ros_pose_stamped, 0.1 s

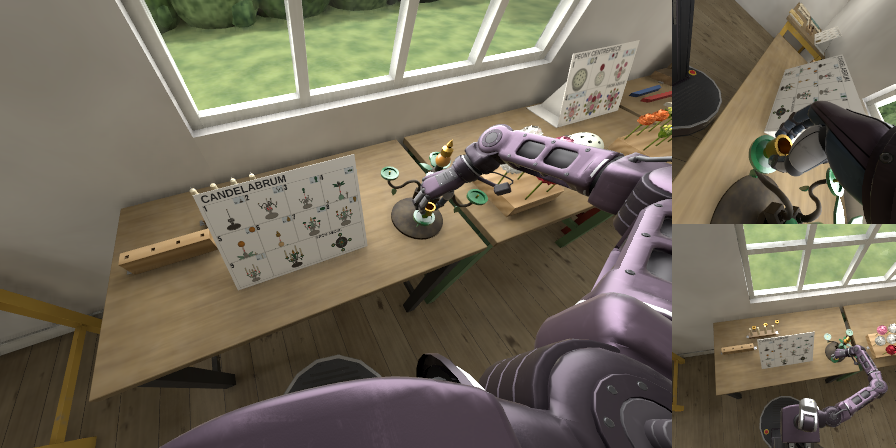R 456 -325 211, 3 -3 -100, 5 100 -3, 23, tips 12 21 104, 20 56 105, 5 57 105, -9 36 47, -18 35 43. Base. Camera 122 -17 697, 56 -11 -82, -19 -98 0
pose: {position: {x: 0.4561, y: -0.3245, z: 0.2110}, orientation: {x: 0.023, y: 1.000, z: -0.014, w: 0.016}}
gripper: {position: 0.0225}
thumb: {thumb_x: 0.0118, thumb_y: 0.0210, thumb_z: 0.1042}
index: {index_x: 0.0196, index_y: 0.0556, index_z: 0.1052}
middle: {middle_x: 0.0047, middle_y: 0.0566, middle_z: 0.1055}
ring: {ring_x: -0.0089, ring_y: 0.0357, ring_z: 0.0470}
little: {little_x: -0.0183, little_y: 0.0347, little_z: 0.0425}
base: {forward: 0.0000, left: 0.0000, turn_left: 0.000}

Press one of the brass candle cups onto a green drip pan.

pose: {position: {x: 0.4562, y: -0.3244, z: 0.2043}, orientation: {x: 0.023, y: 1.000, z: -0.014, w: 0.016}}
gripper: {position: 0.0076}
thumb: {thumb_x: 0.0124, thumb_y: 0.0318, thumb_z: 0.1015}
index: {index_x: 0.0189, index_y: 0.0507, index_z: 0.1039}
middle: {middle_x: 0.0055, middle_y: 0.0508, middle_z: 0.1036}
ring: {ring_x: -0.0091, ring_y: 0.0359, ring_z: 0.0467}
little: {little_x: -0.0179, little_y: 0.0347, little_z: 0.0425}
base: {forward: 0.0001, left: 0.0000, turn_left: 0.000}
